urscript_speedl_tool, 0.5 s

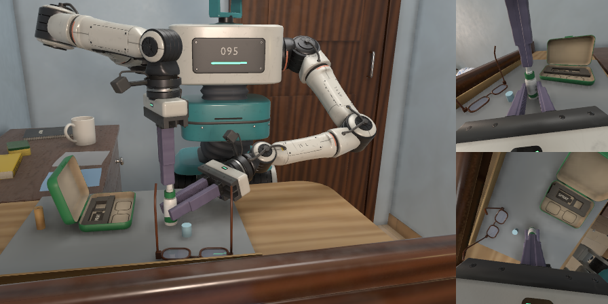R -122 285 744, 0 100 -1, -46 1 89, 0. L -118 357 746, -77 26 -58, -61 0 80, 26. Base. Camera 401, 0 29 96, 100 0 0

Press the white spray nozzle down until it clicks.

speedl(in_tool([-0.005, -0.016, -0.088, 0.01, 0.00, -0.33]), a=5) # right
rq_move(179) # right
speedl(in_tool([0.000, 0.000, 0.000, 0.00, 0.00, 0.00]), a=5) # left
rq_move(211) # left
set_base([0.000, 0.000, 0.000])
